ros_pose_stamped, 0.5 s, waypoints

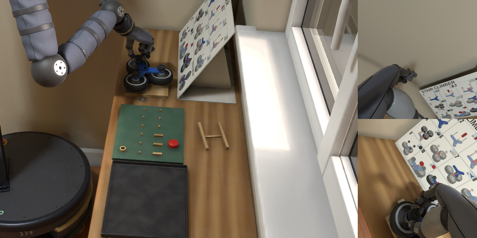R 425 -107 837, -1 0 -100, 96 28 -1, 18, tips 14 30 124, 24 64 125, 6 62 125, -10 42 57, -22 41 52. L 610 -24 1313, 0 0 -100, -100 0 0, 96, tips 15 12 123, 21 -106 124, 4 -106 125, -13 -107 122, -28 -104 102. Camera 111 -1605 1815, 24 74 -63, 97 -24 8
right_pose: {position: {x: 0.4252, y: -0.1070, z: 0.8367}, orientation: {x: -0.599, y: -0.801, z: 0.002, w: 0.003}}
right_gripper: {position: 0.0178}
right_thumb: {thumb_x: 0.0144, thumb_y: 0.0297, thumb_z: 0.1243}
right_index: {index_x: 0.0236, index_y: 0.0636, index_z: 0.1254}
right_middle: {middle_x: 0.0065, middle_y: 0.0615, middle_z: 0.1248}
right_ring: {ring_x: -0.0096, ring_y: 0.0416, ring_z: 0.0566}
right_little: {little_x: -0.0218, little_y: 0.0412, little_z: 0.0517}
left_pose: {position: {x: 0.6097, y: -0.0242, z: 1.3129}, orientation: {x: -0.707, y: 0.707, z: 0.001, w: 0.000}}
left_gripper: {position: 0.0960}
left_thumb: {thumb_x: 0.0150, thumb_y: 0.0120, thumb_z: 0.1231}
left_index: {index_x: 0.0211, index_y: -0.1057, index_z: 0.1242}
left_middle: {middle_x: 0.0040, middle_y: -0.1062, middle_z: 0.1253}
left_ring: {ring_x: -0.0125, ring_y: -0.1069, ring_z: 0.1215}
left_little: {little_x: -0.0281, little_y: -0.1044, little_z: 0.1022}

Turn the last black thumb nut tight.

right_pose: {position: {x: 0.4254, y: -0.1050, z: 0.8365}, orientation: {x: -0.820, y: -0.572, z: 0.001, w: 0.002}}
right_gripper: {position: 0.0030}
right_thumb: {thumb_x: 0.0188, thumb_y: 0.0449, thumb_z: 0.1202}
right_index: {index_x: 0.0229, index_y: 0.0565, index_z: 0.1234}
right_middle: {middle_x: 0.0063, middle_y: 0.0569, middle_z: 0.1228}
right_ring: {ring_x: -0.0106, ring_y: 0.0425, ring_z: 0.0557}
right_little: {little_x: -0.0216, little_y: 0.0416, little_z: 0.0513}
left_pose: {position: {x: 0.6103, y: -0.0228, z: 1.3126}, orientation: {x: -0.707, y: 0.707, z: 0.001, w: 0.000}}
